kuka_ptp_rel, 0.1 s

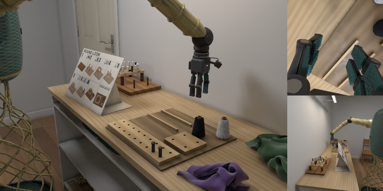R joints 113 34 21 68 -42 -53 63, 886 -489 151, 0 1 -100, -85 -53 0, 57. Torso joints 768. Base. Camera 237 -1443 521, 36 88 -33, 92 -38 -1

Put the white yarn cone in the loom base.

PTP_REL {A1 -0.91, A2 1.11, A3 0.44, A4 -2.17, A5 0.12, A6 -0.99, A7 -2.15}
